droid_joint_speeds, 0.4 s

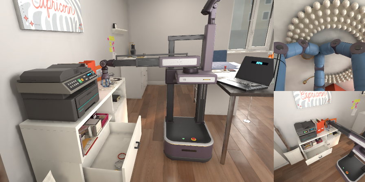R joints 86 200 200 0 -90 -102, 112 -838 451, 0 0 -100, 96 28 0, 3, tips 0 -9 132, 8 4 133, -9 5 133. Torso joints 525. Camera 1621 -246 920, -93 -17 -31, -16 99 -4

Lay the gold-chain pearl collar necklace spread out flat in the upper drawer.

[0.00, -0.001, -0.001, 0.00, 0.00, 0.00, 1.00, 0.000, 0.000, 0.000, 0.000, 0.000, 0.000, 0.000, 0.000, 0.000, 0.033]
